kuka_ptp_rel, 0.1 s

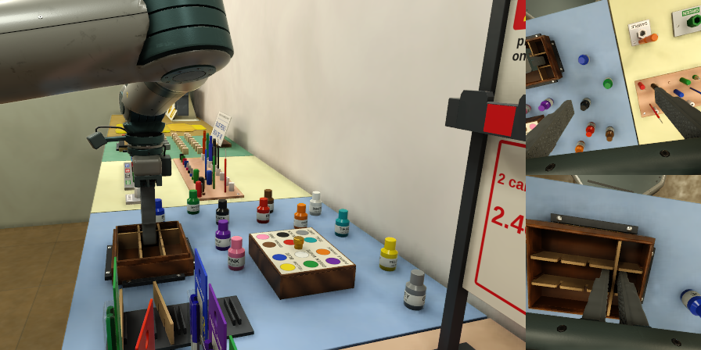R joints 103 5 -106 113 -84 71 -80, 446 72 31, 0 0 -100, -8 100 0, 14. L joints 116 53 -91 110 -68 103 -120, 523 297 259, 0 0 -100, 0 100 0, 128. Torso joints 613. Base. Camera 476 -702 353, 24 94 -25, 97 -24 3

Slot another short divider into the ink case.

R: PTP_REL {A1 1.23, A2 0.43, A3 1.02, A4 0.08, A5 1.66, A6 0.75, A7 0.67}
